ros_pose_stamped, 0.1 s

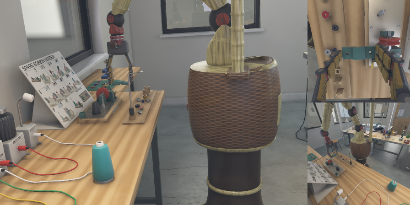R 517 6 129, -2 9 -100, 99 15 -1, 80. Base. Camera -76 1525 471, 27 -92 -28, -96 -26 -7
pose: {position: {x: 0.5165, y: 0.0056, z: 0.1285}, orientation: {x: -0.650, y: -0.759, z: -0.027, w: 0.036}}
gripper: {position: 0.0796}
base: {forward: 0.0000, left: 0.0000, turn_left: 0.000}

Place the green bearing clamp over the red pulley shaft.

pose: {position: {x: 0.5673, y: 0.0024, z: 0.1407}, orientation: {x: -0.649, y: -0.759, z: -0.031, w: 0.035}}
gripper: {position: 0.0737}
base: {forward: 0.0001, left: -0.0002, turn_left: 0.000}
